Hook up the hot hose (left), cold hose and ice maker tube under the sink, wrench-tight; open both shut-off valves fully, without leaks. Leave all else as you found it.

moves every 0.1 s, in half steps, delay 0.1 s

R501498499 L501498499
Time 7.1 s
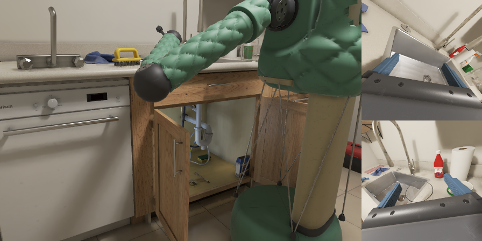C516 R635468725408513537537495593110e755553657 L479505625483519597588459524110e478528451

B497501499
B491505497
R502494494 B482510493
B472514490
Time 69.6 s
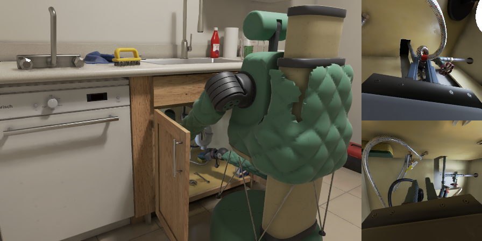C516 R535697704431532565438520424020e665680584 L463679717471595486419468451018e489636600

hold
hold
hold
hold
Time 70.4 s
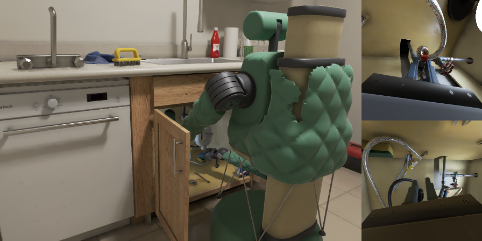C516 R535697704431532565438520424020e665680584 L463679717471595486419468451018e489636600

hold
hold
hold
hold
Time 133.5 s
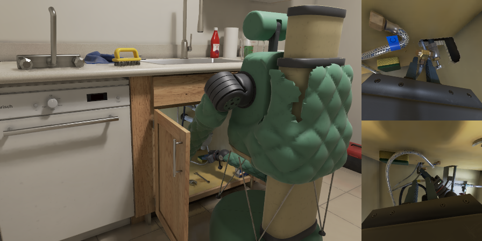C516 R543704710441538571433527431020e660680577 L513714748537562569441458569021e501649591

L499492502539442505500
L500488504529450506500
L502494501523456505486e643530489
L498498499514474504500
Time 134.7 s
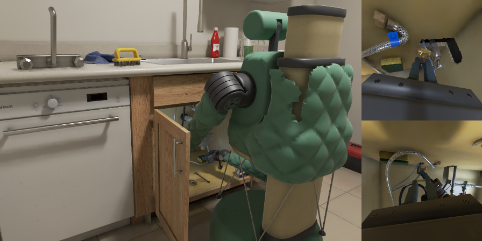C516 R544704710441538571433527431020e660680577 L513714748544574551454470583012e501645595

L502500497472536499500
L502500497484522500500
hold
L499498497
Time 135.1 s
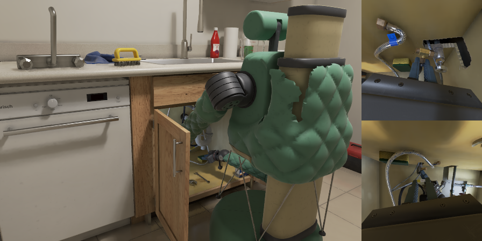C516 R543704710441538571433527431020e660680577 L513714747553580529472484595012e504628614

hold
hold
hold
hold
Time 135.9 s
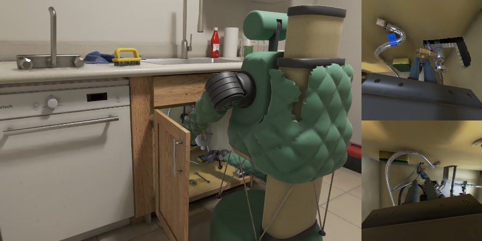C516 R543704710441538571433527431020e660680577 L513714748553580529472484595012e504628614

L501498498500500500510
L500498500503498499509
L499498502515484498500
L499494502531468495500e482586411
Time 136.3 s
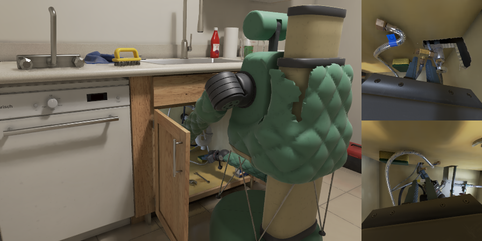C516 R543704710441538571433527431020e660680577 L513714748553579531470483594022e504629614

L498496499539458493500
L500494504548448499500
L499494506555436503500
L497494501553434505500
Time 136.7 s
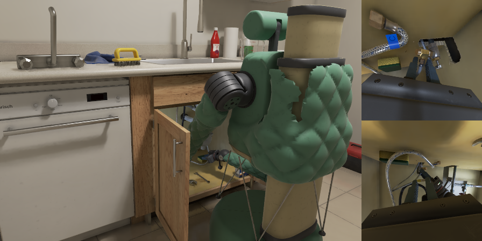C516 R543704710441538571433527431020e660680577 L513714749537564567443459571021e503648592

L499490502546438505500e615572434
L498488503536446506500e649550467
L500494500526458504486e636530489
L501498498512476503500
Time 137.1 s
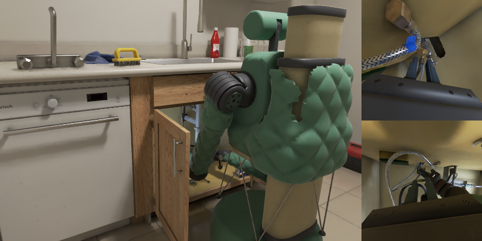C516 R543704710441538571433527431020e660680577 L512713749502541591424441528021e523663577

L500498500495502501500
L503498502473534498500e393472521
L504500500455556496500
L506502499447566498500e364416583
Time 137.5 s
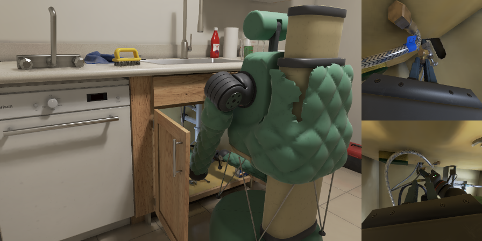C516 R543704710441538571433527431020e660680577 L512713749511550586427445541013e523663578

L505502496444572499495
L505502496452562499500
L505500496462550498500
L504500498468540499500
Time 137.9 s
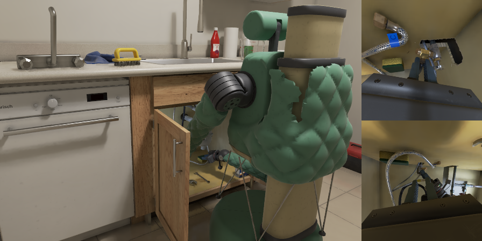C516 R544704710441538571433527431020e660680577 L513714748544575549455471584013e502645597

L504498498475534499510
L504498498488518500509
L501494498503498499500
L497494501520478498500
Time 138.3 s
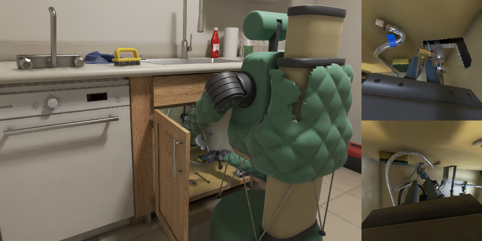C516 R543704710441538571433527431020e660680577 L513714748553580529472484595022e504628614

L497494501534466495500e481588404
L497496501543456496500
L500494504550444498500
L498494503556434501500
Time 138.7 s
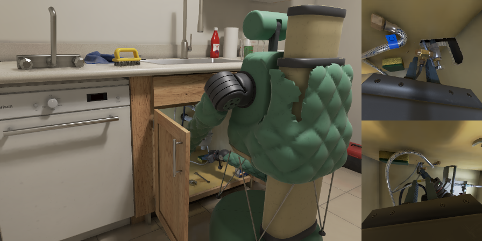C516 R543704710441538571433527431020e660680577 L513714748542568560449464578022e501644596

L499492502551436505500
L498490503541442506500e624564447
L500490504534448506486e655544477
L501496498523462505500e627524491
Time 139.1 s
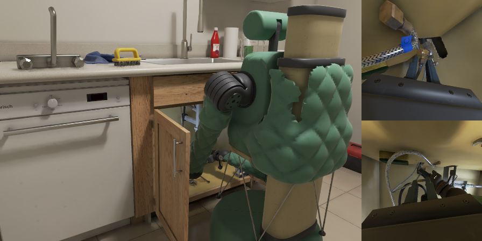C516 R543704710441538571433527431020e660680577 L512713749508545589426443535022e517662578

L501498498511482502500
L499498502491508499500
L502500501469536497500e387470524
L503502499454556498500e353442553
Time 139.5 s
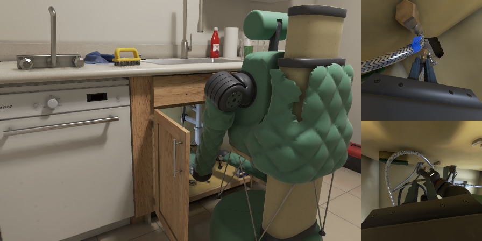C516 R543704710441538571433527431020e660680577 L512713749503544590424442530012e529665577

L504504498447566498495
L505504496443570498500
L505502496452560499500
L504502498463546499500
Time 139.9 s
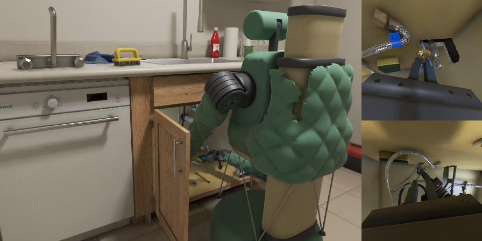C516 R543704710441538571433527431020e660680577 L513714748541572556450466580013e503649592

L504502498471540498500
L502500497478532498510
L502498497488516500509
L500498500504496500500
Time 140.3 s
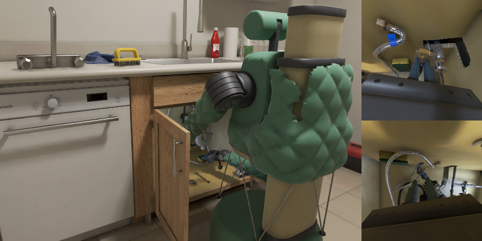C516 R543704710441538571433527431020e660680577 L513714747553579529471484595020e503629613

L501494503524476498500
L499496502535464496500e482596400
L497496501543456496500
L497492505550444498500
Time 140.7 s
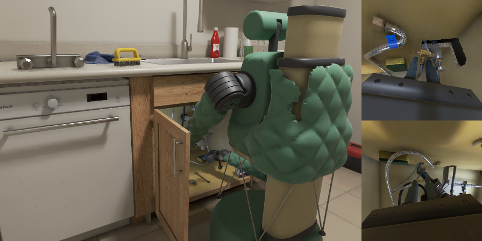C516 R543704710441538571433527431020e660680577 L513714748547572551456470584021e501640602

L496494502556432501500
L498490503549436504500e593582416
L499490502539444505500e626560451
L501492503534448506486e653542476
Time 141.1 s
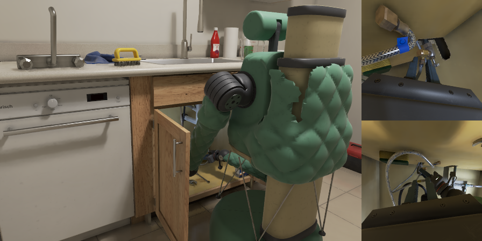C516 R543704710441538571433527431020e660680577 L512713749516549586428446544021e511659580

L501496498523462505500e620522491
hold
L500498500488514500500e460490511
L503500499466540498500
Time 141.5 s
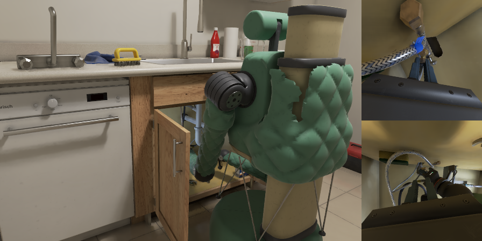C516 R543704710441538571433527431020e660680577 L512713749497539592423440522012e532665577

L504504498453558497495e349438555
L503504495445568497500
L503504495446568500500
L503502495453558500500
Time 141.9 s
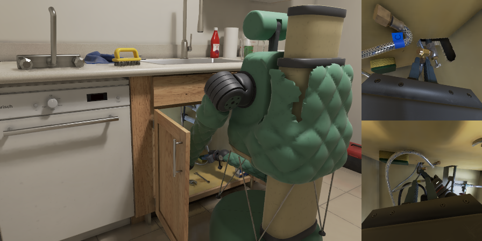C516 R543704710441538571433527431020e660680577 L513714748534566567442459570013e506654586

L502502497465546500500
L502502497468540499500
L500500496477530500500
L500498496488516500500
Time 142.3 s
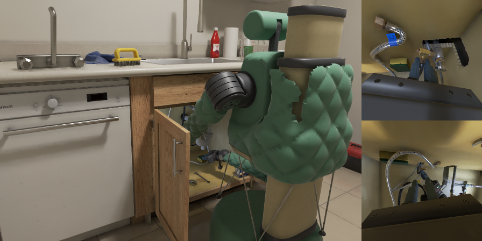C516 R543704710441538571433527431020e660680577 L513714748552579532469482593012e502633609

hold
hold
hold
hold
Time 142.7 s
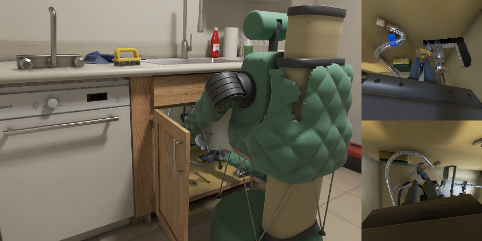C516 R543704710441538571433527431020e660680577 L513714748553580528472485595012e504627615

hold
hold
hold
hold
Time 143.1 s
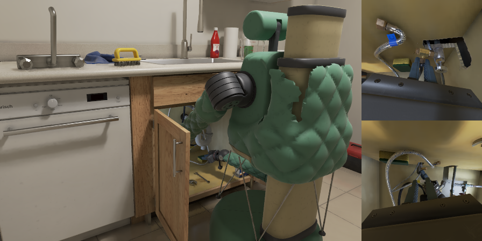C516 R543704710441538571433527431020e660680577 L513714748553580528472485595012e504628615

L498498499500500500510
L498498499502500501509
L498498499504496500500
L500496500517482499500
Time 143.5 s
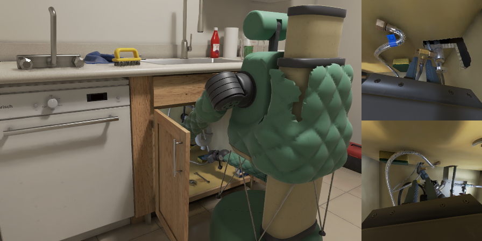C516 R543704710441538571433527431020e660680577 L513714748553580529472484595021e504627615

L501494503531468495500
L498496499538460495500e490594398
L498494503546448498500
L497494505556436501500
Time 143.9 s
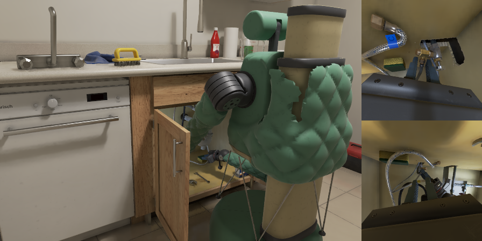C516 R543704710441538571433527431020e660680577 L513714748544570556451466580021e501643599

L498494503555434503500
L499490502545440504500e612574435
L498488503536446506500
L500494500527456505486
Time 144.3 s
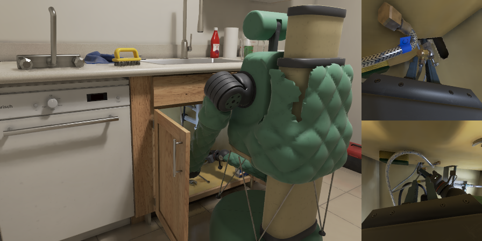C516 R543704710441538571433527431020e660680577 L512713749510546588426444538021e514661579

L499498497514474504500e584512497
L501500498497498501500e503496507
L502498501475530499500e406476520
L504502500457552497500
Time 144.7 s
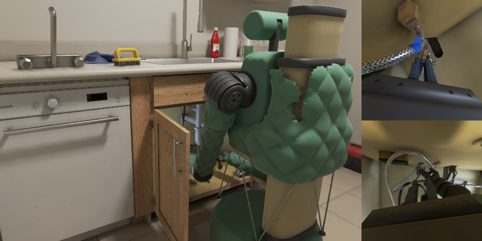C516 R543704710441538571433527431020e660680577 L512713749500542591424441527012e530665576

L504504498447566498500e358418579
L503504495443572498495
L503502495450562498500
L505502496462550498500
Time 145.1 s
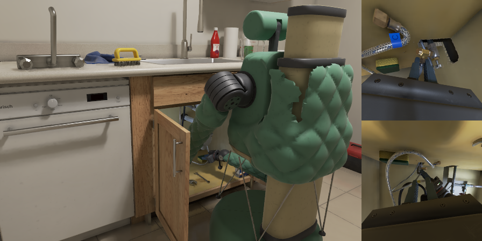C516 R544704710441538571433527431020e660680577 L513714748539571559448464577013e503650590

L504502498468542499500
L502500497475534499510
L502498497486520501508
L501492498500502500500
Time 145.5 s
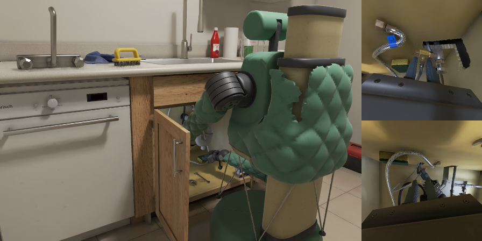C516 R543704710441538571433527431020e660680577 L513715748553579530471484594022e503630612

L500494500518480497500
L499496502534466495500e479590405
L497496501541456495500
L497492505550444498500
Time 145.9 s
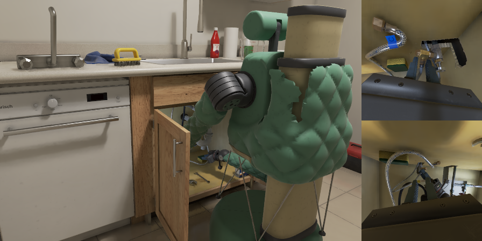C516 R543704710441538571433527431020e660680577 L513714748548573549457471586021e501638603

L498494503557430502500
L499492502553432505500e590590407
L499490502542442504500e625566445
L498490503534448506487e653544476
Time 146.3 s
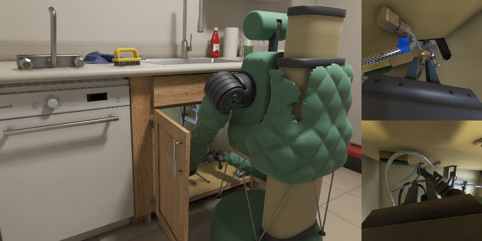C516 R543704710441538571433527431020e660680577 L512713749516549585429446544021e509659580

L500494500523462505500e627526491
hold
L498500499490508501500e479492511
L501502498469536500500e398470524
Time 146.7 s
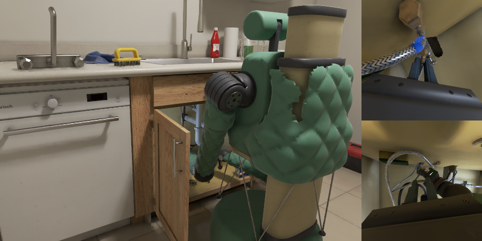C516 R543704710441538571433527431020e660680577 L512713749497539592423440523013e531665577

L502504497454556498500e362446549
L502504497448564496500
L501502494457554497500
L500500496477528500500
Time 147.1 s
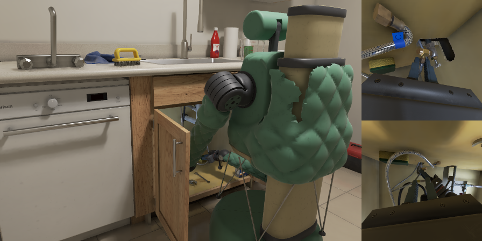C516 R543704710441538571433527431020e660680577 L513714749531565569440457567014e508655585

hold
L499498497499502502500
hold
hold
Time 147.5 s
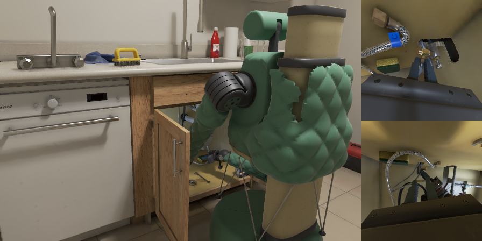C516 R543704710441538571433527431020e660680577 L513714748536568563445461574014e504650591

hold
hold
hold
hold
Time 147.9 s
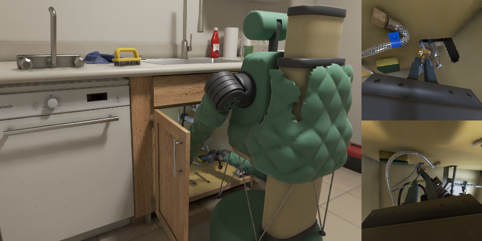C516 R543704710441538571433527431020e660680577 L513714748536568563445461574014e504650591

hold
hold
hold
hold
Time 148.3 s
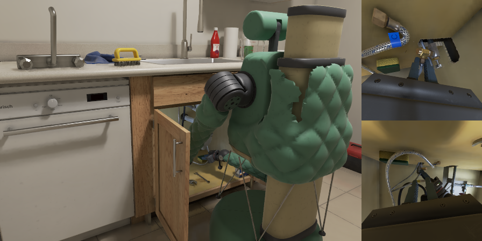C516 R543704710441538571433527431020e660680577 L513714748536568563445461574014e504650591

L498498499500500500510
L499498497500500500508
hold
hold
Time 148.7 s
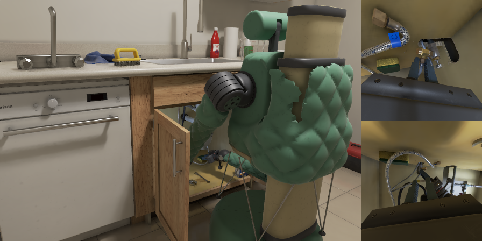C516 R543704710441538571433527431020e660680577 L513714748536568563445461574022e504650591

hold
L499494497504494500500
L498492492511486502500
L499490486518476502500
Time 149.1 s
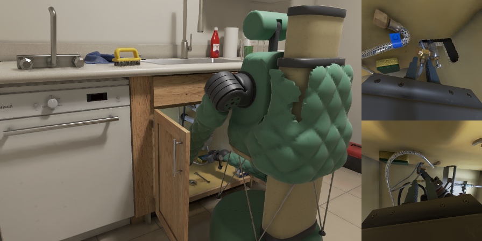C516 R543704710441538571433527431020e660680577 L513714748534568565443460571022e504651590

L500484481525470501500
L499482478529466502500
L497482477531464503500
L498484480527468502500
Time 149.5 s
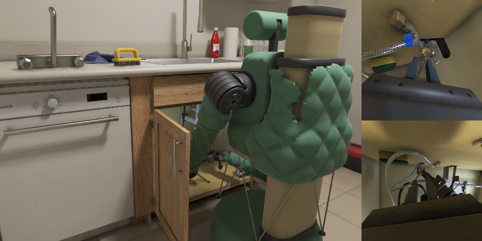C516 R543704710441538571433527431020e660680577 L512711744517555582431448550022e510661577

L499488483521474501500
L497492489513484501500
L500496496507492500500
L498494499504496500500
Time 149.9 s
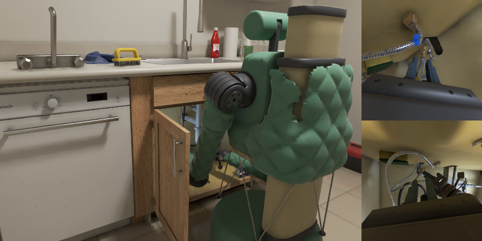C516 R543704710441538571433527431020e660680577 L511710741504545589425442532022e523668568

L503496499
hold
hold
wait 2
R497496501 L496496502 B499499500
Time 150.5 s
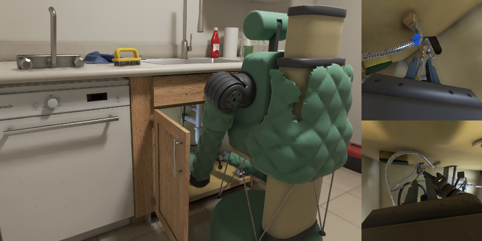C516 R543704710441538571433527431020e660680577 L512709741502544590425442530022e525668568

R492496502 L492496505 B497498500
R487496506 L487496506 B495497500
R484496507 L484496507 B493497499
R482498510 L480496509 B491496499
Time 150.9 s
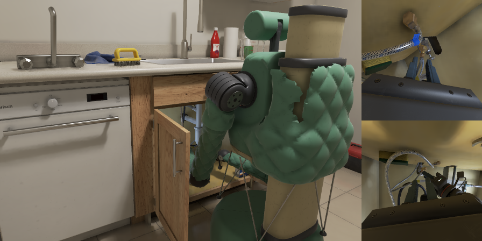C516 R543704710441538571433527431020e660680577 L512709741503544590425442530022e525668568

R478498513 L479496511 B489494500
R475496515 L474498512e483488520 B487493500
R475496515 L473496514e482486522 B487493499
R473496514 L472496516e477484523 B486493499
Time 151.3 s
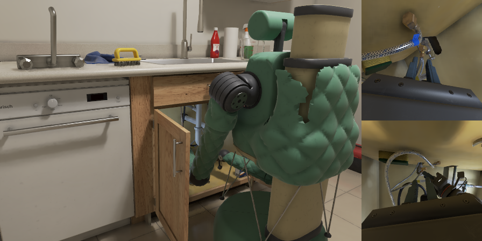C516 R543704710441538571433527431020e660681577 L511710741503544590425442530022e526666568

R470496515500498500500 L470496515e472482523 B486493499
R469496516 L470498515e470482522 B485493499
R474496517 L472492516e472480523 B486493499
R473498514 L473498514e473482521 B486493500
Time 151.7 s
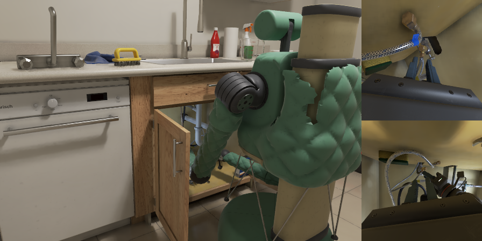C516 R543704710441538571434527430020e660681578 L512709742503543590425442531022e526663569

R474496512 L473494514e475480522 B487493500
R477496512 L478498510e477482519 B488494499
R479496511 L479496511e479482520 B489495499
R483496509 L483496509e482486517 B491496500
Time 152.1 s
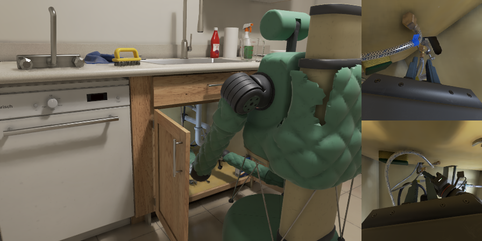C516 R543704710441538571433527430020e660680578 L512710741503544590425442531022e527660570

R487498506 L487496506500498500500e487488513 B493496500
R491498504 L491496504e491490511 B495497500
R496496502
hold
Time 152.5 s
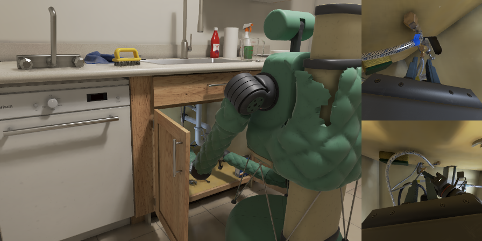C516 R544704710441538571433527430020e660680577 L512710741502544590425442530022e527658570

hold
hold
hold
L495482497509492489500
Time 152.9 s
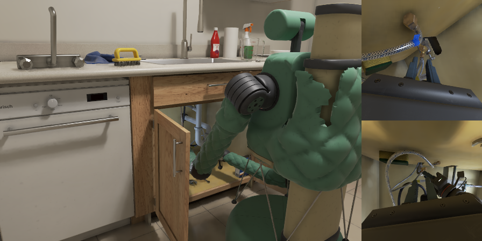C516 R543704710441538571433527430020e660680578 L512710741502544590425442530022e527658570

L488468493517484475500
L483454490526476460500
L478446489533472452500
L477446488537472446500
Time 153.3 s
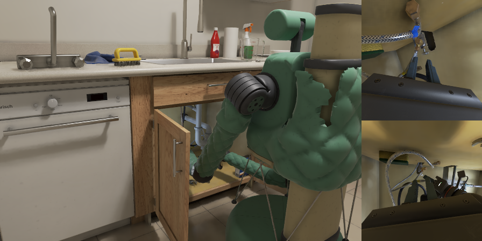C516 R543704710441538571433527430020e660680578 L509703740498531595411456513022e529660566

L477446488539474444500
L475454487538478441500
L476460486539482439500
L473466483539488439500
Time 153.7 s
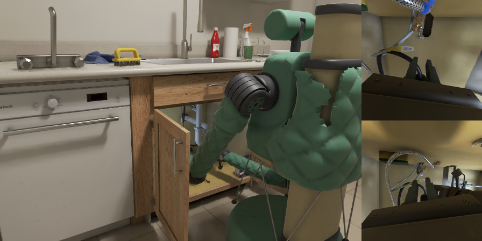C516 R543704710441538571433527430020e660680578 L504693738488507599401496488022e520660562

L482472484538492441500
L482472487538494441500
L485478486537496438500
L482482487537498438500
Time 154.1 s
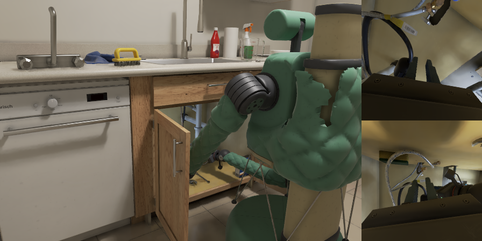C516 R543704710441538571433527430020e660680578 L500689735480486597410541487022e507654562

L488490486535502437500e505490522
L489494484535504437500e508492521
L490498482534506436500e513496517
L492502481533508438500e518502513
